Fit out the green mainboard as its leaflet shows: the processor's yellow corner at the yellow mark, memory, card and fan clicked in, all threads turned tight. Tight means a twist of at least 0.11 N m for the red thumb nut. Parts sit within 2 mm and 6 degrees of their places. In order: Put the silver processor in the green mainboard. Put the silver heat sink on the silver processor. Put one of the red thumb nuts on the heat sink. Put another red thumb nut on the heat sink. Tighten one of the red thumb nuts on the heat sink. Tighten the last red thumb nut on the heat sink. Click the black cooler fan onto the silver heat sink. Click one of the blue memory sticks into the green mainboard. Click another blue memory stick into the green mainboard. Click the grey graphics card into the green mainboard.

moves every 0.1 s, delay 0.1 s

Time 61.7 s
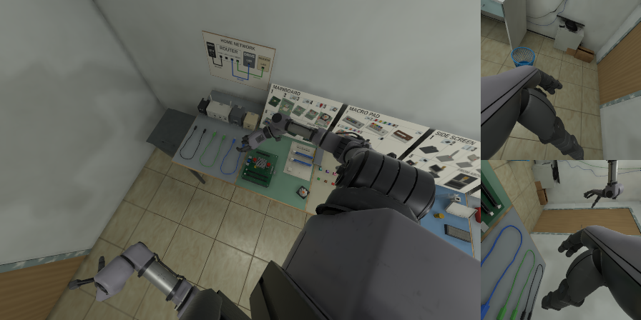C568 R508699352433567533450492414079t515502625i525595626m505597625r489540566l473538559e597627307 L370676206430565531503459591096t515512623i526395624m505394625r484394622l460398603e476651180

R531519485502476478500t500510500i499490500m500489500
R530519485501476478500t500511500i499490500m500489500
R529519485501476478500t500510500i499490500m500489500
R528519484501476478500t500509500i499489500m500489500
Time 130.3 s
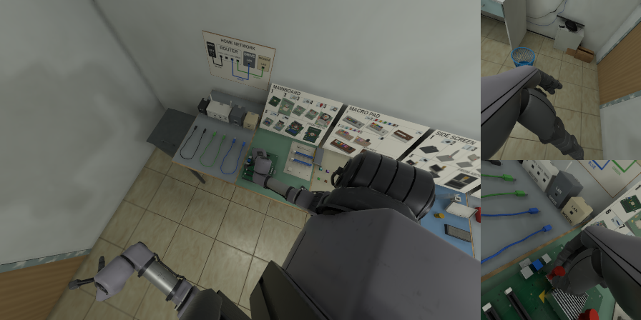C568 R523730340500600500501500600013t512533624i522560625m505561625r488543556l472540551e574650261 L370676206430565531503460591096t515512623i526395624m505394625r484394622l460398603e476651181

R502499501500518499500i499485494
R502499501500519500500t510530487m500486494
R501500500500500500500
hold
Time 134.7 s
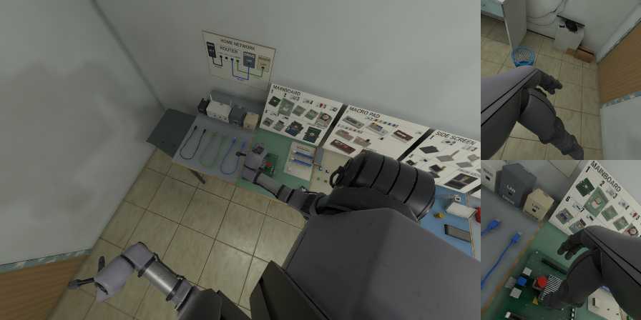C568 R523712341500600500544500590073t514503624i525591626m505591625r489540566l473538559e568651260 L370676206430565531503459591096t515512623i526395624m505394625r484394622l460398603e476651180

R500499500 B481511500
B467518500
B457523499
B452527499
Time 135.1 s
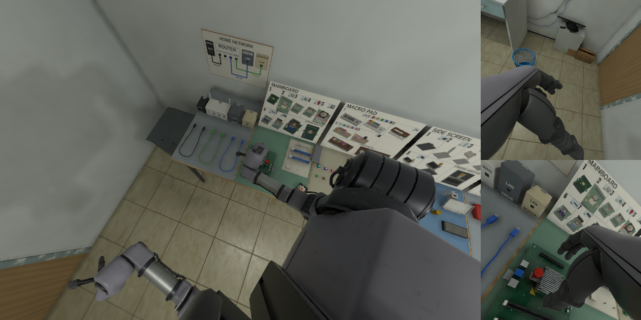C569 R523711338500600500543500590074t514502624i525591626m505591625r489540566l473538559e569650257 L371675203430565531503459591096t515512623i526395624m505394625r484394622l460398603e477649177

B450529499
B451527500
B457523500
B468518500
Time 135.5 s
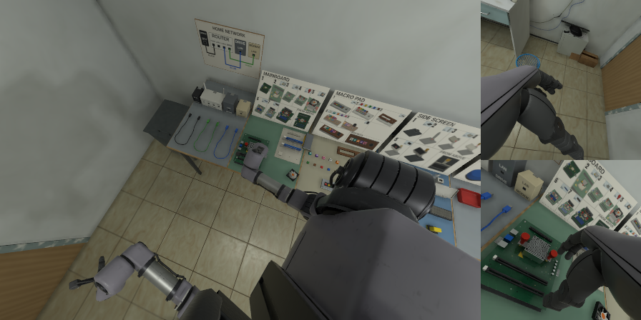C569 R527712337500600500543500590074t514502624i525591626m505591625r489540566l473538559e573651257 L375676202430565531503460591096t515512623i526395624m505394625r484394622l460398603e482650177

B481512499
hold
hold
hold
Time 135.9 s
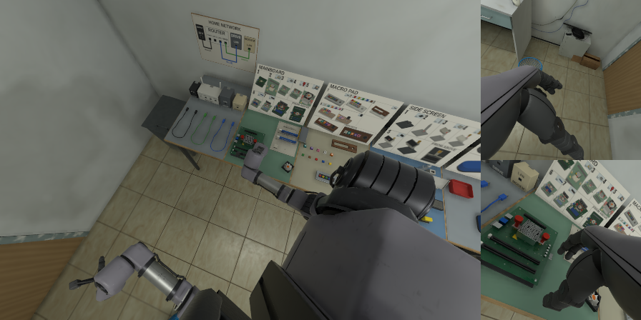C569 R522708342500600500543500590074t514502624i525591626m505591625r489540566l473538559e568647262 L371672206430565530502460591096t515512623i526395624m505394625r484394622l460398603e477647182

hold
R500501499
hold
hold
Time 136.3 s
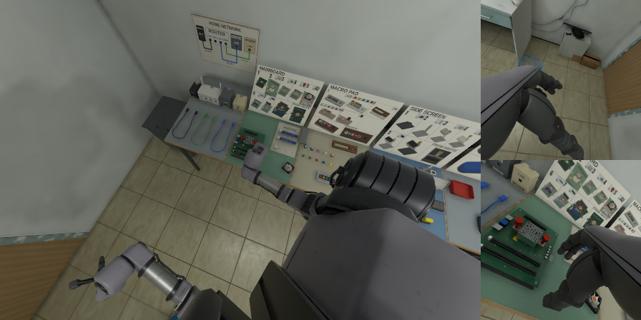C569 R523710341500600500543500590074t514502624i525591626m505591625r489540566l473538559e569649260 L371674206430565531503459591096t515512623i526395624m505394625r484394622l460398603e477648180

hold
R500501500 L500501500
R500506500e500506500 L500506500e500506500
R500514500e500515500 L500515500e500515500
R500522500e500521500 L500522500e500521500
R500526500e499522500 L500525500e501522500
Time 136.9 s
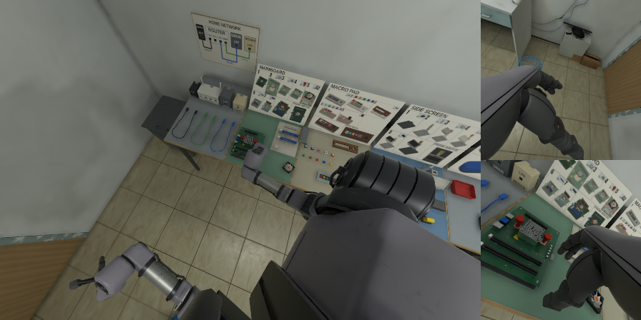C569 R527715338500600500543500590074t514502624i525591626m505591625r489540566l473538559e573654257 L376679202430565530502459591096t515512623i526395624m505394625r484394622l460398603e482654177

R500525500e500521500 L500525500e501521500
R500522500e500521500 L500522500e501521500
R500517500e501521500 L500517500e500521500
R500510500e501517499 L500511500e499517500
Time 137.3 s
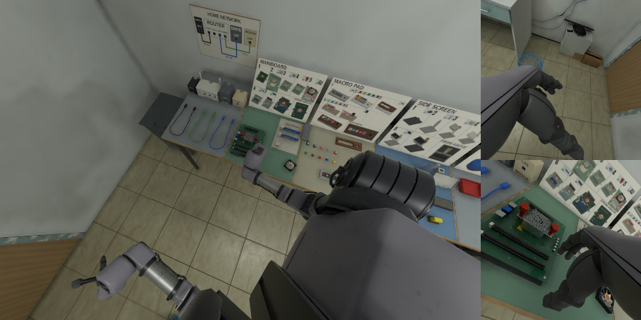C569 R522716341500600500542500591074t514502624i525591626m505591625r489540566l473538559e569654261 L372680204430564530501459591096t515512623i526395624m505394625r484394622l460398603e479654180

hold
hold
hold
hold
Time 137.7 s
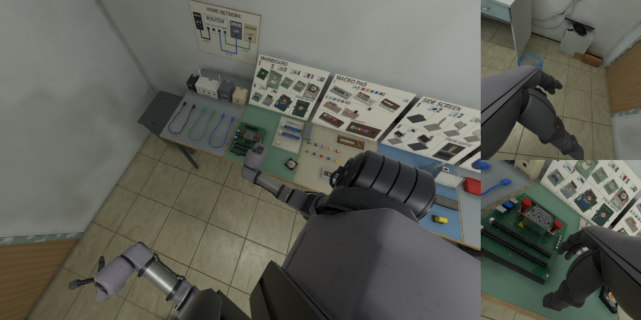C569 R521713339500600500542500591074t514502624i525591626m505591625r489540566l473538559e568652259 L371678202430565530502459591096t515512623i526395624m505394625r484394622l460398603e478652178

hold
R513501497501502502500 L500500500
R529502493503505504500
R545504489505507506500
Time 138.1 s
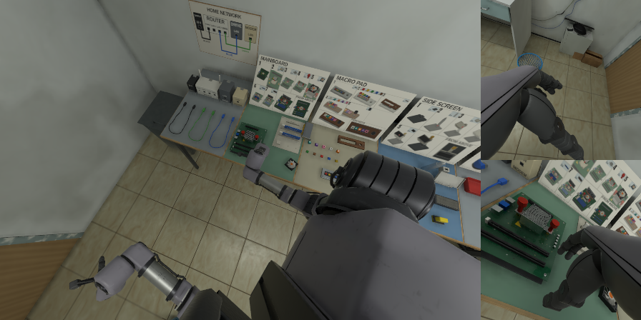C569 R533712336497600502546499589074t514502624i525591626m505591625r489540566l473538559e579650255 L376676201430564531503459591096t515512623i526395624m505394625r484394622l460398603e482650176

R553504488506509508500
R556504487506510509500
R559504487506510509500
R558504486506510509500
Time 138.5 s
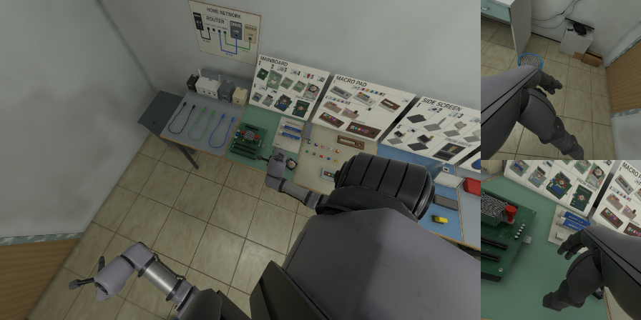C569 R556714330486598512558498581074t514502624i525591626m505591625r489540566l473538559e603640250 L376676201430565531503459591096t515512623i526395624m505394625r484394622l460398603e482650176

R558504486506510509500
R555504487506509508500
R549503489505508508500
R537502491504507506500
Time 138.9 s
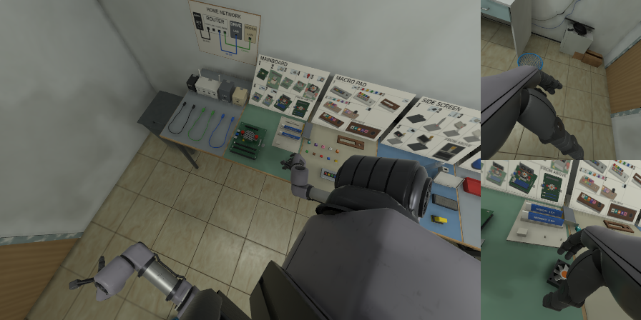C569 R577715326477595522568499574074t514502624i525591626m505591625r489540566l473538559e618629249 L376676201430565531503459591096t515512623i526395624m505394625r484394622l460398603e482650176

R523502494503505504500
R511502497
hold
hold
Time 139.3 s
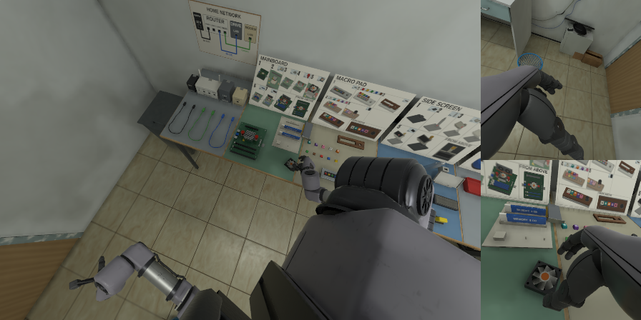C569 R586716323474593527572500570074t514502624i525591626m505591625r489540566l473538559e626622249 L376676201430565531503459591096t515512623i526395624m505394625r484394622l460398603e482650176

hold
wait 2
R499500501
hold
hold
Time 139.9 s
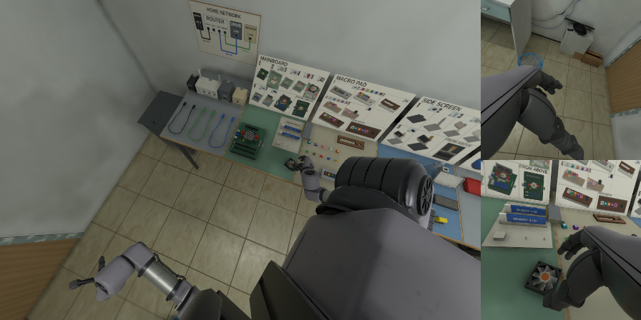C569 R585716324474593527572500570074t514502624i525591626m505591625r489540566l473538559e625622249 L376676201430565531503459591096t515512623i526395624m505394625r484394622l460398603e482650176

hold
R495507505
R491514509
R490517509
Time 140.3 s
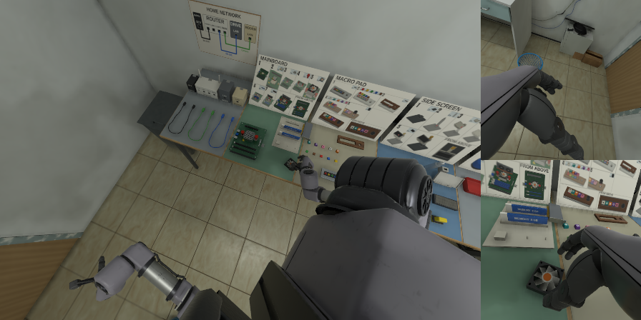C569 R584718325474593527572500570074t514502624i525591626m505591625r489540566l473538559e624623249 L376676201430565531502459591096t515512623i526395624m505394625r484394622l460398603e482650176

R494517506500500499500
R497514503
R498512501
R500507500
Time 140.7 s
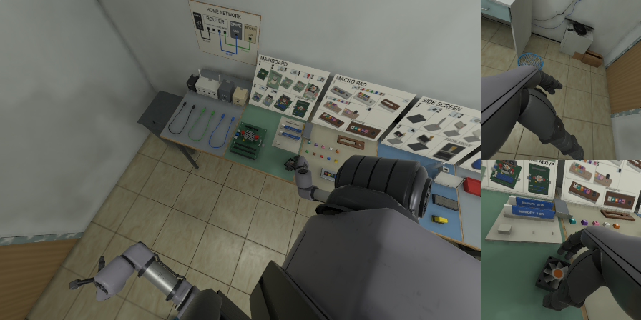C569 R581725327474593527572500570074t514502624i525591626m505591625r489540566l473538559e618630250 L376676201430565531503459591096t515512623i526395624m505394625r484394622l460398603e482650176

hold
hold
Rt501504500i500498500m500497500
Rt501505500i500496500m500495500
Rt500505500
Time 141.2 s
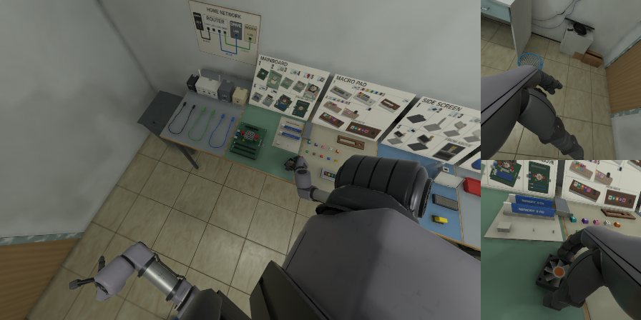C569 R582726328474593527572500570071t515504624i524590626m505590625r489540566l473538559e617630250 L376676201430565531503459591096t515512623i526395624m505394625r484394622l460398603e482650176

Rt500505500i500496500m500495500
Rt500505500i500496500m500495500
Rt500505500i500496500m500495500
Rt500504500i500496500m500495500
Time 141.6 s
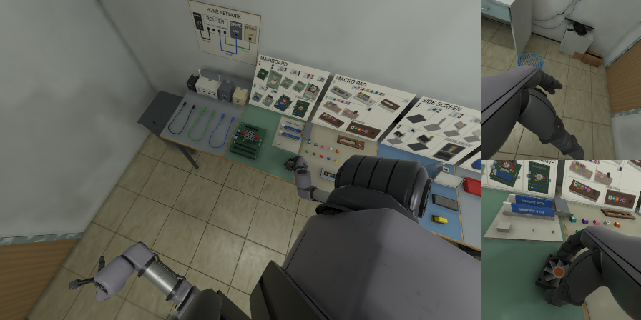C569 R582725327475593527572500570057t515512624i524584626m505584625r489540566l473538559e617630250 L376676201430565531503459591096t515512623i526395624m505394625r484394622l460398603e482650176

Rt500504500i500496500m500495500
Rt500499500i500495500m500499500
Rt500505500i500498500m500498500
Rt501516498i500495499m500493498r500500498l500500498
Rt502526496i499490499m500489498r500500497
R500495500t502526495i499488498m500488497l500500497
R499486500t502526495i499486498m500486497r500500497
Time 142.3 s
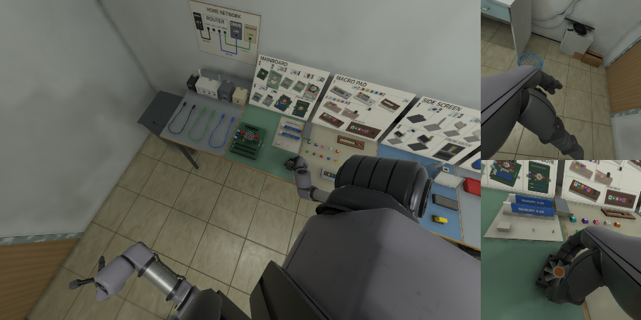C569 R582725327474593527572500570053t515514624i524582625m505582625r489540564l473538557e618630250 L376676201430565531503459591096t515512623i526395624m505394625r484394622l460398603e482650176

R496477503500499500500i499485498m500485497r500500497l500500498
R490472508500498500500t502526495l500500498
R482468514500496500500m500486497r500500497l500500498
R472465521500495500500
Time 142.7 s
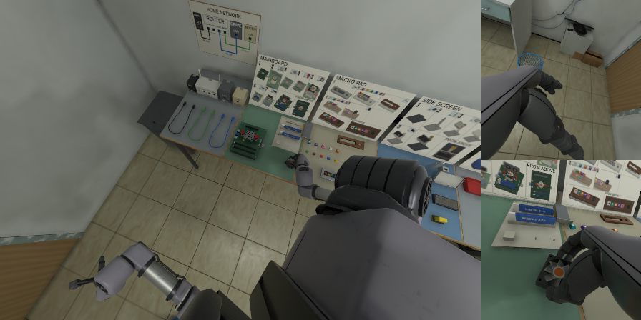C569 R575716331474593526570500571052t515514624i524581625m505581625r489540560l473538555e619627254 L372677202430565530502459591096t515512623i526395624m505394625r484394622l460398603e479652177

R463470527500493500500i499487498r500501497l500501498
R456483532500491500500
R452493534500490500500
R451498535501491500500i499487499r500501499l500501499
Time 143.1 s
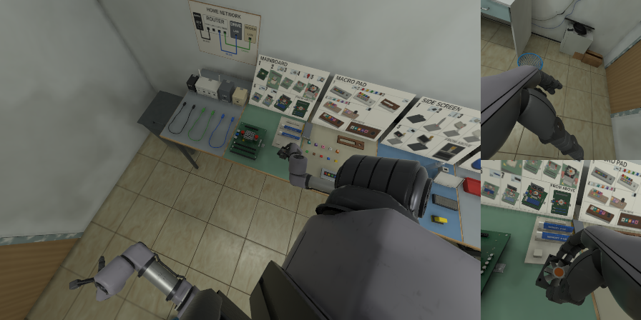C569 R562705342471593522561500579052t515514624i524581625m505581625r488541557l473539552e616632262 L376676201430565531503459591096t515512623i526395624m505394625r484394622l460398603e482650176

R452500535501491500500
R452500535500490500500
R451500535500490501500
R450499536500490501500
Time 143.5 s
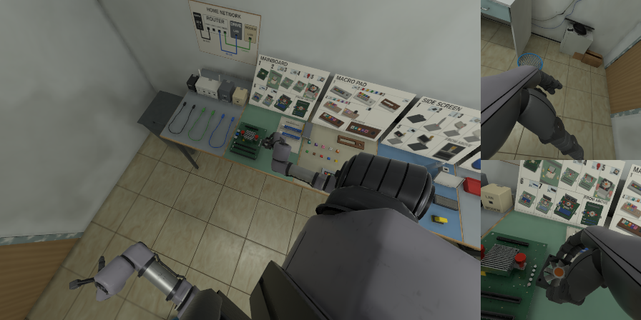C569 R544705355468593519551500586052t515514624i524581625m505581625r488542556l472539552e603640269 L376676201430565530502459591096t515512623i526395624m505394625r484394622l460398603e482650176

R455497532500491500500
R458496530500492500500
R470500522500494500500
R486509511
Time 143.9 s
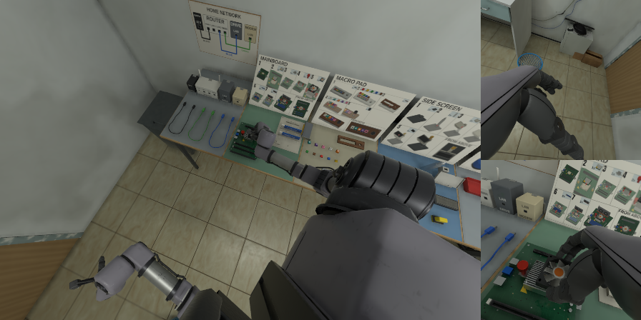C569 R523704369466593514539500592052t515514624i524581625m505581625r488542556l472539552e585646279 L376676201430564531502459591096t515512623i526395624m505394625r484394622l460398603e482650176

R497513502
hold
hold
hold
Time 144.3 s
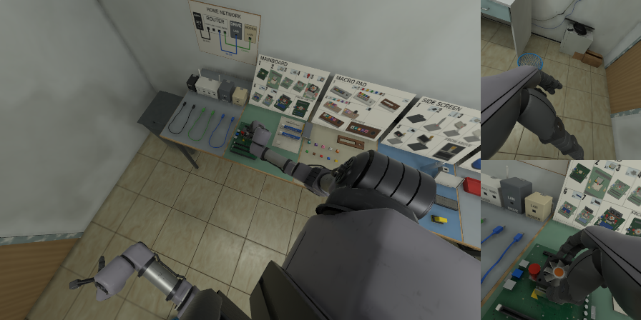C569 R515709373465593513536500593052t515514624i524581625m505581625r488542556l472539552e576648282 L372677202430565530502459591096t515512623i526395624m505394625r484394622l460398603e479651177

hold
Rt503527494r500501499l500501499
R500500500
R500502500
R500505500
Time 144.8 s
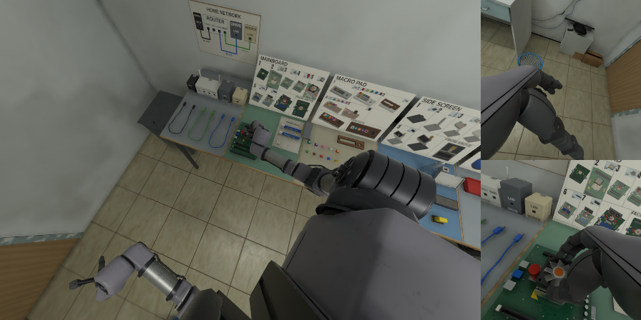C569 R519707372465593513536500593052t515514624i524581625m505581625r488543556l472540551e579647281 L376676201430565531503459591096t515512623i526395624m505394625r484394622l460398603e482650176

R500506499
R500506499500500501500
R500506499
R500505500
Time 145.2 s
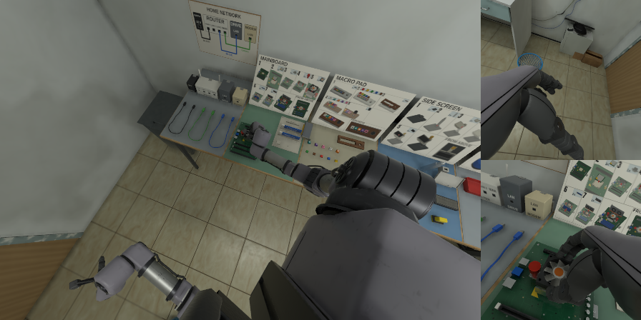C569 R519710372465593513536500593052t515514624i524581625m505581625r488543555l472540551e579647281 L376676201430565531503459591096t515512623i526395624m505394625r484394622l460398603e482650176

R500504500
R500505500
R500504500
hold
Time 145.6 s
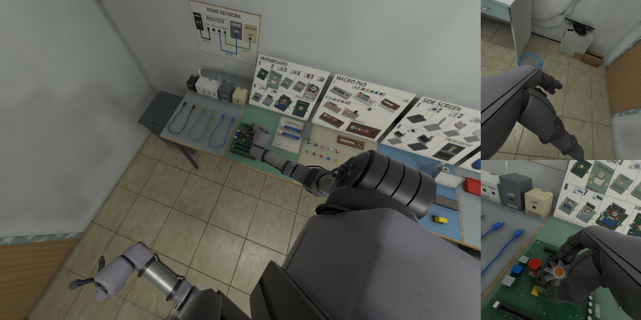C569 R519712372464592514536500593052t515514624i524581625m505581625r488543555l472540551e578647281 L376676201430565531503459591096t515512623i526395624m505394625r484394622l460398603e482650176

hold
R500503499t504540488i498480496m500480495r500500501
R500506499t506550481i498474494m500475492
R501508498t506551480i498473494m500474492
R501511498t506552479i498472494m500473492
R501513497r500500499
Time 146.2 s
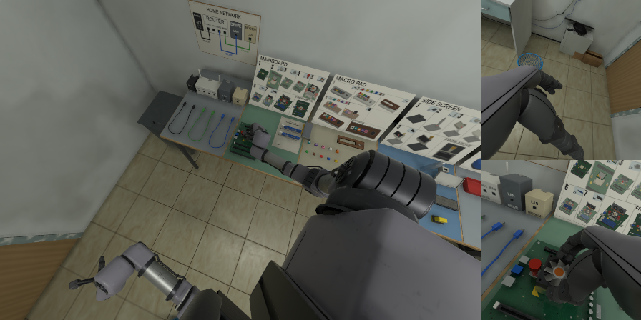C569 R519712372464592514536500593051t515514624i524580625m505580624r488543556l472540551e577647280 L376676201430565531503459591096t515512623i526395624m505394625r484394622l460398603e482650176

R501516496
R501517496
R501518495
hold
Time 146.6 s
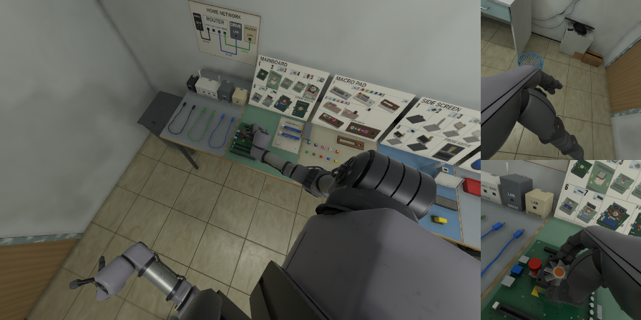C569 R519713372464592514536500593051t516513624i523579625m505579624r488543555l472540551e577647280 L376677202430565531503459591096t515512623i526395624m505394625r484394622l460398603e482650176

R501518495
R501519495
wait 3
R499505498499500500500
R500508498498501499500
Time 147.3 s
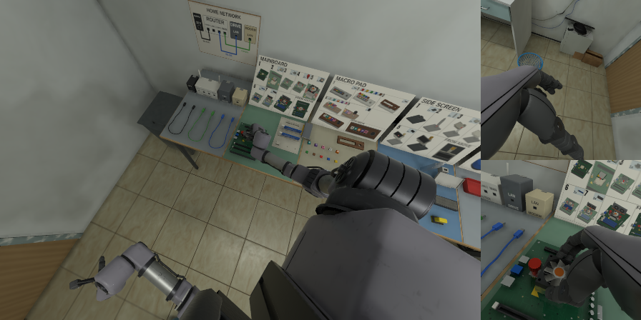C569 R519713372464592515536499593051t516513624i523579625m505579624r488543555l472540551e577647280 L376676202430565531502459591096t515512623i526395624m505394625r484394622l460398603e482650176

R499507499
R499504500
R499504500
hold
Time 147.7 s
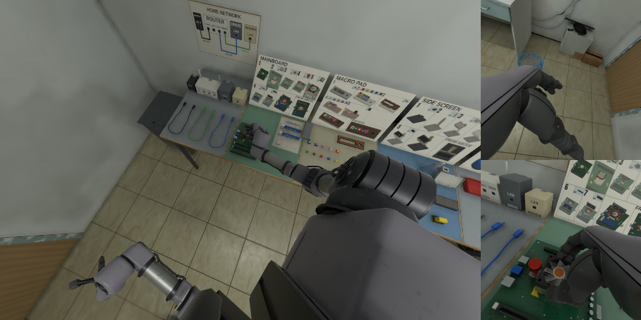C569 R513714375464592514535500594051t515513624i523579625m505579624r488543555l472540551e572649284 L371678202430565530502459591096t515512623i526395624m505394625r484394622l460398603e478652178

hold
R499500501
R498497502
R498497502
hold
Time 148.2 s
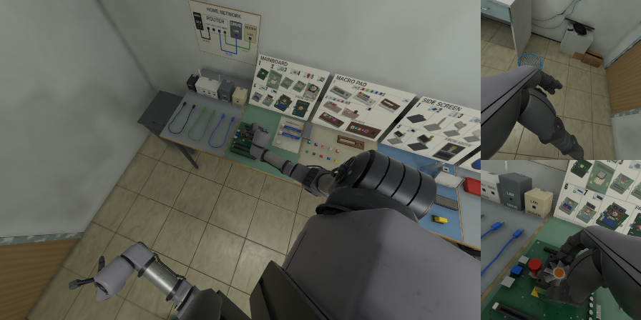C569 R513714375465593513536500593051t514513624i523579625m505579625r488543555l472540551e572649284 L371678202430565530502459591096t515512623i526395624m505394625r484394622l460398603e478652179

hold
Rt503530494i499486498m500487497
R499498502t501500500i500500501m500499500
Rt500499500i500501500m500501500
hold
R499497501t500501500i500501500m500501500
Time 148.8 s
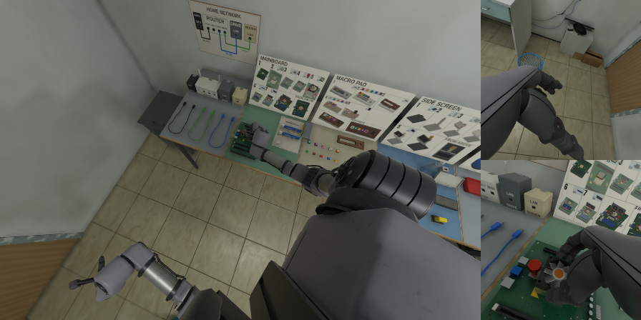C569 R515713374465593514536500593056t514509624i524580626m505580625r488543555l472540551e573648283 L372677202430565530502459591096t515512623i526395624m505394625r484394622l460398603e478651177

R499495500t501501500i500501500m500501500
R500488500t501497499i500505500m500505500r500500501
R500483500t501494500i501508500m500508500r500498505l500499504
R501488500t501493500i501510500m500510500r500497506
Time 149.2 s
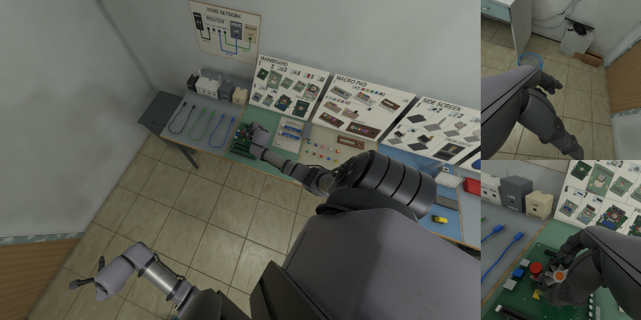C569 R519708373464592514536500593060t514508624i524584626m505584625r488543556l472540551e579647281 L376676201430565531503459591096t515512623i526395624m505394625r484394622l460398603e482650176

Rt500497500i501506500m500506500r500498507l500499504
Ri500501500m500502500r500499505l500499504
Rt500501500i500498500m500499500r500500504l500499504
R502500500t500504501i500499500m500498501l500499504
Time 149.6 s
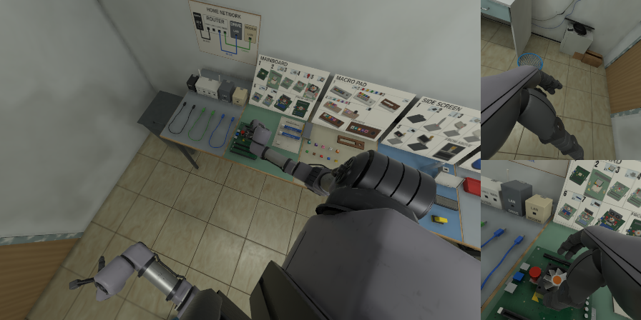C569 R519706373465593513536500593072t515504624i525591626m505591625r489540563l473539556e580647282 L376676201430565531503459591096t515512623i526395624m505394625r484394622l460398603e482650176

R512499500501500498500t500507501i500497500m500495501l500499502
R526497500503501495500t500510500i499494500m500492500r500500501
R540497499505501492500t500510500i499490500m500490500
R550497499507502490500t500509500i499489500m500489500
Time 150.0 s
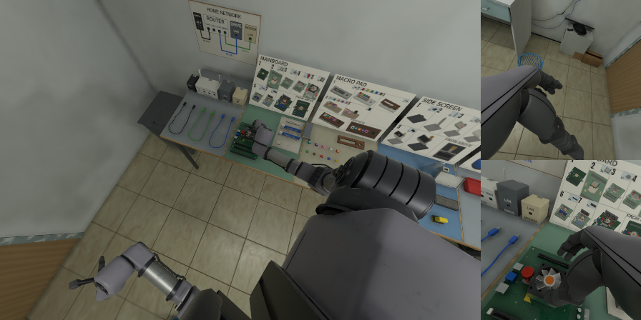C569 R524705373468593515537498593061t515510625i524587626m505586626r489540566l473538559e584646281 L376676201430565531503459591096t515512623i526395624m505394625r484394622l460398603e482650176

R553498499507502489500t500510500i499489500m500489500
R555500499507502489500t500509500i499489500m500489500
R555501499507502489500t500510500i499489500m500489500
R557501498507502489500t500505500i499494500m500494500
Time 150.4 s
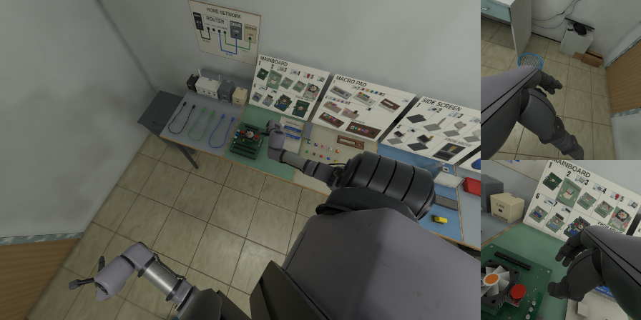C569 R550704373485595527538480591032t515524625i523571626m505570626r489540566l473538559e603638280 L376676201430565531503459591096t515512623i526395624m505394625r484394622l460398603e482650176

R556501499507501489500t500504500i499494500m500495500
R554502499507501489500t500504499i500496499m500497499
R551507499507502489500t501515496i499491498m500491497r500500498l500500498
R543512499506502491500t500501500i500499500m500499500r500500499l500500501
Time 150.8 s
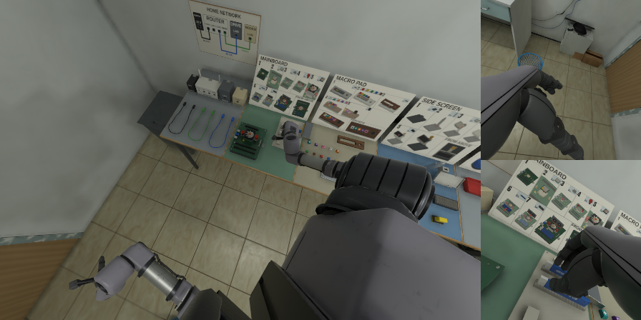C569 R572705372499593536535467588020t515529625i522564626m505564626r489540566l473538559e613631280 L376676201430565531503459591096t515512623i526395624m505394625r484394622l460398603e482650176

R532513499504501493500t501506498i500496499m500497499r500500499l500500499
R521509500502501496500t500494502i500503501m500504501r500500501l500500501
R510505500501501498500
hold
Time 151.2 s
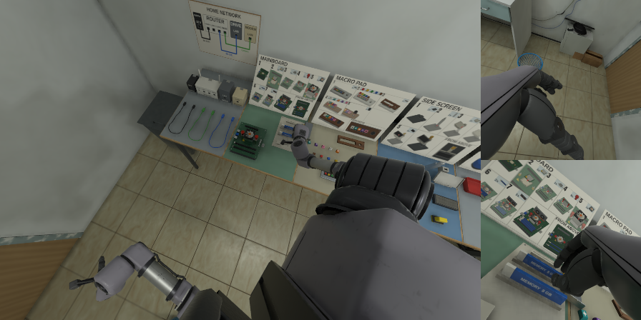C569 R588709372510590541533458584013t516534624i522561625m505562625r489540565l473538559e615630279 L376676201430565531503459591096t515512623i526395624m505394625r484394622l460398603e482650176

hold
Ri500501500
R498501501
R493507503
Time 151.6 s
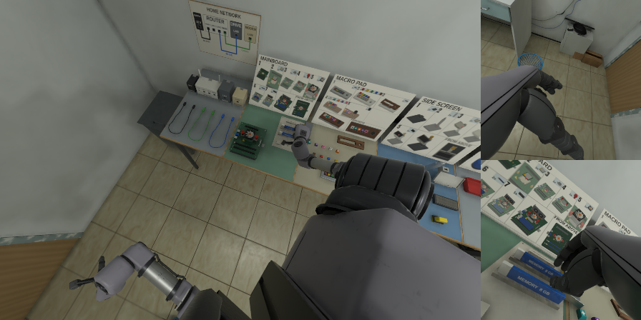C569 R588710372511590542533457584018t515531625i522563625m505563625r489540566l473538559e615630279 L376676201430565531503459591096t515512623i526395624m505394625r484394622l460398603e482650176

R488514505
R486517505
R489517503
R495515501
